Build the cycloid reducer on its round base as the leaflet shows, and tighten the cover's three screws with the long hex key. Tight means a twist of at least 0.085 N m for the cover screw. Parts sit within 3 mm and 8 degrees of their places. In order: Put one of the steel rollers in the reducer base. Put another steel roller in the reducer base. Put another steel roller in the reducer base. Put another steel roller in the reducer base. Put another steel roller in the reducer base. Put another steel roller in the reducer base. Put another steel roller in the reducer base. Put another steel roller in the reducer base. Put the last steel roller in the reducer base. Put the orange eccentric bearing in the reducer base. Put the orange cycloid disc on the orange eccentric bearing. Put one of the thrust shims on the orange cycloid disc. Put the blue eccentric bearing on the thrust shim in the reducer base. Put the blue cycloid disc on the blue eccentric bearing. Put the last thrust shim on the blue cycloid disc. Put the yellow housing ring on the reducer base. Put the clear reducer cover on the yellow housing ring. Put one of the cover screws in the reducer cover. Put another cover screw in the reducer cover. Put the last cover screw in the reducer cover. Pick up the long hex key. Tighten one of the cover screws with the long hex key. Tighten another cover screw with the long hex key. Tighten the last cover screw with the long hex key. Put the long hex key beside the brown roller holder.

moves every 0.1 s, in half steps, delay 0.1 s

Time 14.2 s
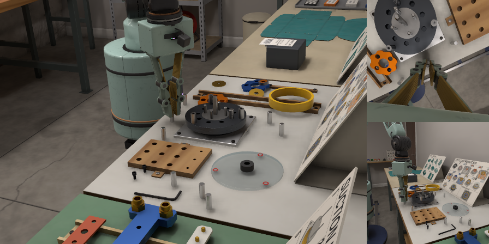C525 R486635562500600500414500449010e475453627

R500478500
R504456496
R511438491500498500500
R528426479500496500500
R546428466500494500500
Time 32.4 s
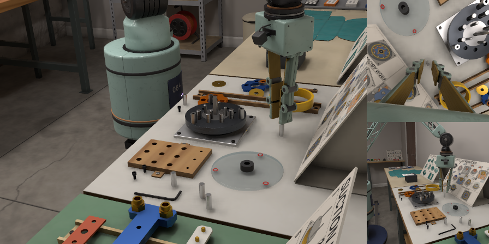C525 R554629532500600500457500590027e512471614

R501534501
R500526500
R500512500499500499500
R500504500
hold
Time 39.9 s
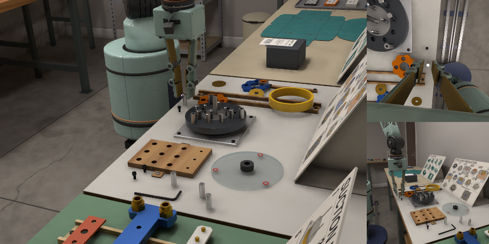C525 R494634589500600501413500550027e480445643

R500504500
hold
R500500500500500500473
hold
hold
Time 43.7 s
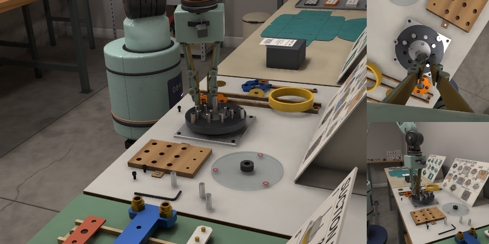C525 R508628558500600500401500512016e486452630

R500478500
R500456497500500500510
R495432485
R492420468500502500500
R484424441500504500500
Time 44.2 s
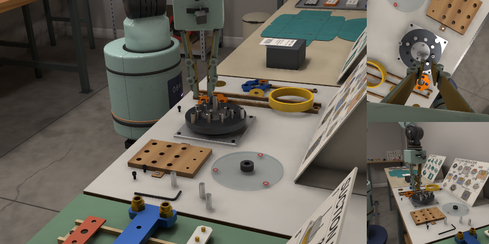C525 R507617556500600500401500512026e484449635

R478436419501506501500
R473456400501506501500
R473470392500506500500
R471482388
R471492388499504501500
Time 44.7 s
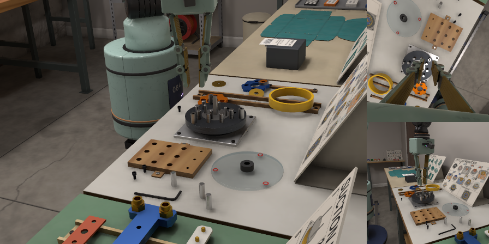C525 R501603534500600501401500517026e480452630

R470504386499506501500
R470512386
R470522389496504502500
R471530390494506500500
R473544392494506500500
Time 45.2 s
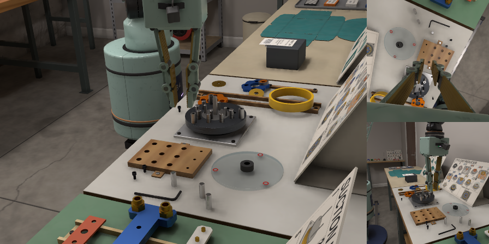C525 R494605506500600502402500520026e478465610

R473556400496506502500
R478574413
R482586428494504500500
R486584451
R491570475494502500500
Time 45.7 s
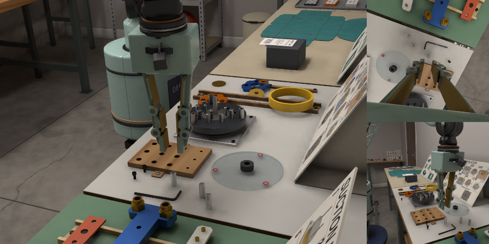C525 R488621483500600502403500525026e476485589

R497542492
hold
hold
R500500500
R500504500
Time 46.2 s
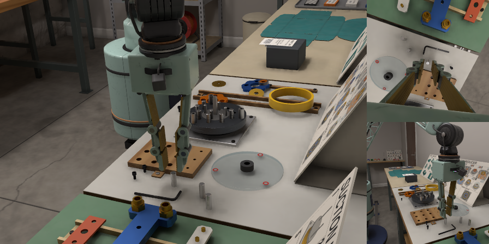C525 R487629481500600500403500525026e476490585

R500516500
R500528500
R500534500
R500526500
R499512499
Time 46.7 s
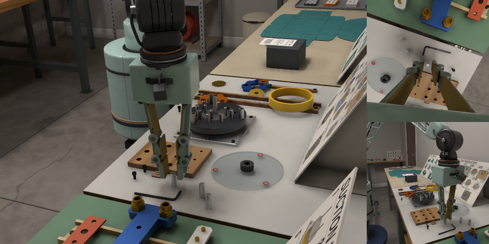C525 R487634481500600500403500525026e476492584

R500504500
hold
R500500500500502500474
hold
hold
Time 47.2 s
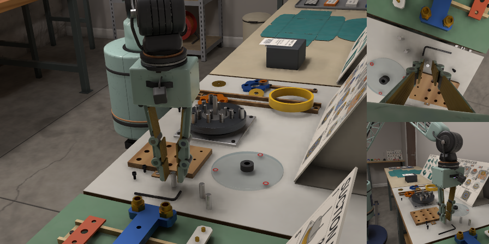C525 R487635481500600500403500526026e476492583

hold
hold
hold
R500494500
R500486500
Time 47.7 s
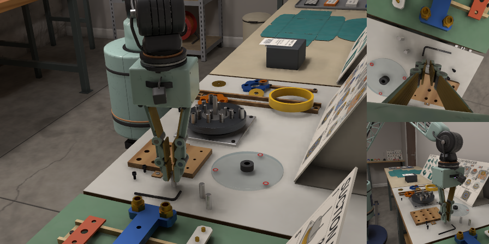C525 R487635481500600500403500526010e476492583

R503466503499498499500
R503442508500494500500
R508422524500488500500
R515416542500484500500
R523420563501482501500
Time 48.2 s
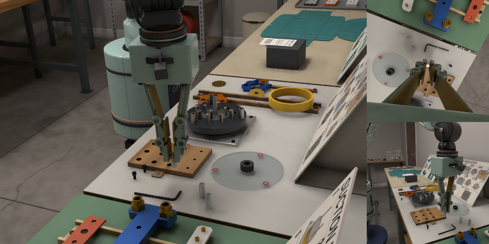C525 R488622484500600499402501520010e476486588

R528430578503480500500
R531444590504478501500
R534456595506478500500
R534466598506478500500
R535476602506478500500
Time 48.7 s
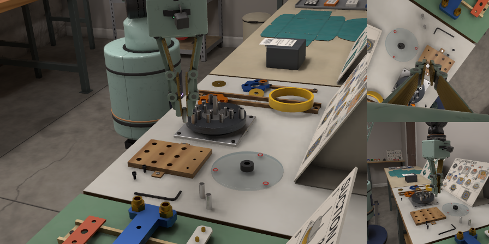C525 R496607506500600498400500502010e479467608

R537484604506478500500
R538494605504478501500
R537502604506476500500
R536508605506476500500
R535516602504476498500
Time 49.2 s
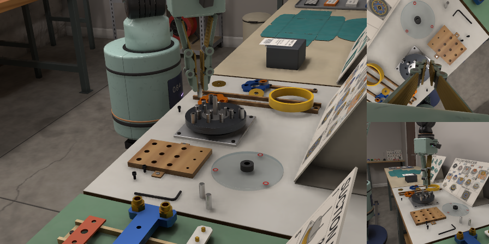C525 R506605532500600498402499481010e482454627

R537526601504478498500
R534540595504478498500
R531558587506476500500
R523566566504478498500
R515566539503484500500
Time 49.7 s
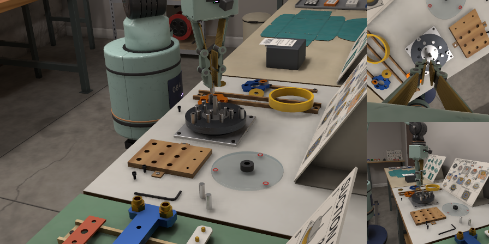C525 R514615557500600499408499461010e486448638

R505548518501490499500
R502526507501496499500
R500508503
hold
hold
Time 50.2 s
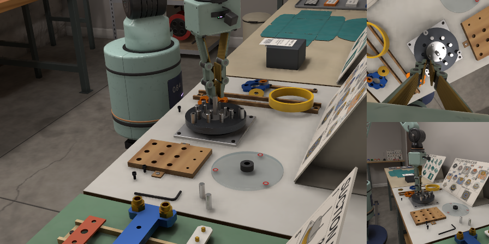C525 R516623560500600500410500456010e489451635

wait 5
R500504500
R499510499
R499518499
R500520500
R500516500
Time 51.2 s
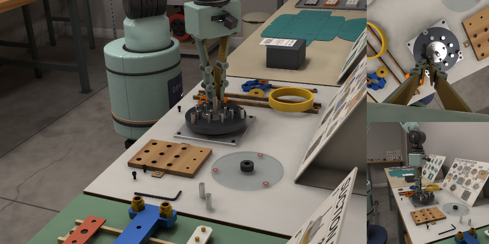C525 R515626560500600500410500456010e490452633

R500510500500500500514
R500504500500500500505
hold
hold
R500498500
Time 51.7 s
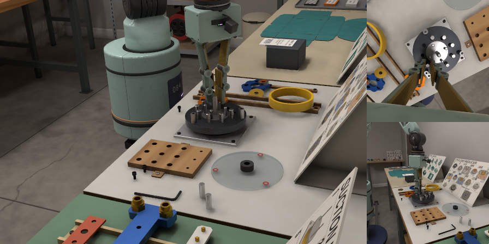C525 R515628560500600500410500456016e490453631

R500480500
R500456497500500500510
R497436480
R495430459500502500500
R491438431
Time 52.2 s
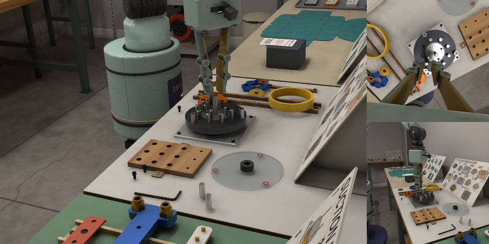C525 R515618558500600499410500456026e488450636

R488450411500504500500
R486466396
R486476390500504500500
R485486387
R485492387499504501500
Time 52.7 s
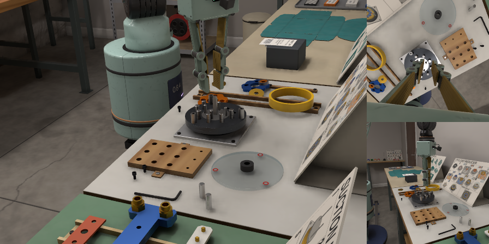C525 R512607534501600501409501459026e486454628

R483500387
R485504387497504500500
R485510387
R485514387494504500500
R485520387
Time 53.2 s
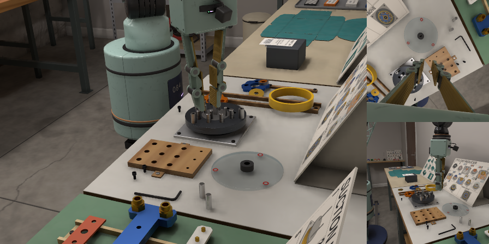C525 R508607505500600502408501461026e485467609

R486526390496504502500
R484536392
R486546396496502499500
R486560404494502500500
R489572415494504500500
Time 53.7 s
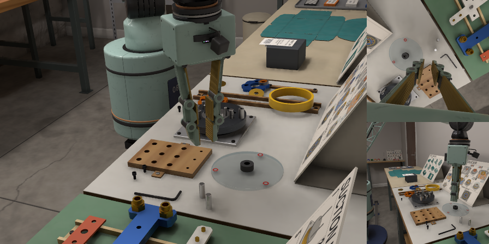C525 R504614478500600502407501463026e484488588

R493574444
R495564468
R498540487
hold
hold
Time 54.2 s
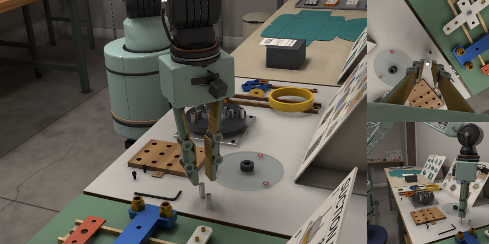C525 R502629468500600502406500465026e484504576

hold
R503516500
R503530500
R503536500500502500500
R500526500
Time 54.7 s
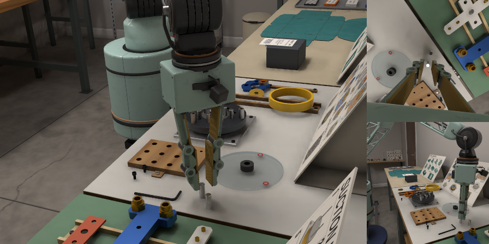C525 R503633468500600500406500465026e485504576

R500512500
hold
hold
R500500500500500500474
hold
hold
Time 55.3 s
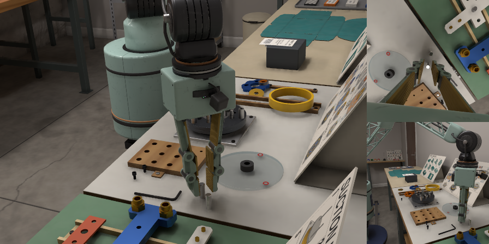C525 R503635468500600500406500466026e485505575

hold
hold
hold
R500498500
R500490500
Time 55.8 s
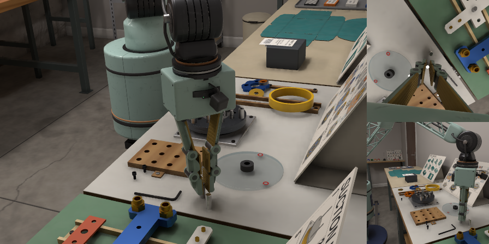C525 R503635468500600500406500466010e485505575

R500476500499498499500
R503454508500492500500
R505432521500484500500
R510422545500476500500
R515422566500470500500
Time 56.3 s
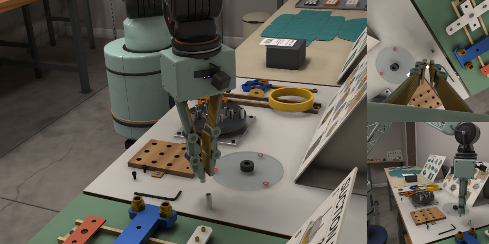C525 R504624471500600499409500458010e485500579

R519436587501468501500
R521448597503466503500
R524460603504466501500
R526468604506466500500
R524478608507466501500
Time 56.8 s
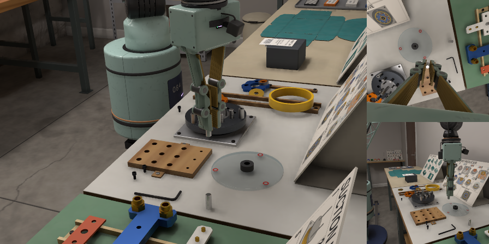C525 R509610494500600497425498433010e486477599

R524484611507466501500
R527490611504466501500
R526496610504466501500
R527504611506466500500
R526510610506466500500
